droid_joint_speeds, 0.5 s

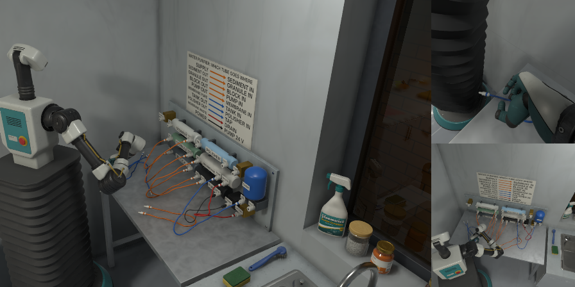R joints -7 41 125 84 -96 -37, 265 -219 899, -34 7 -94, 23 97 0, 8, tips 18 30 106, 18 64 108, 6 43 74, -10 40 66, -21 39 59. Torso joints 397. Base. Camera -1209 -1335 1970, 84 31 -44, 37 -93 5

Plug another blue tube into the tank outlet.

[0.01, -0.02, 0.00, -0.02, -0.02, 0.01, 0.91, 0.000, 0.000, 0.000, 0.000, 0.000, 0.000, 0.000, 0.000, 0.000, 0.000, 0.000, 0.000, 0.000, 0.000, 0.000, 0.000, 0.002, 0.020, 0.057]
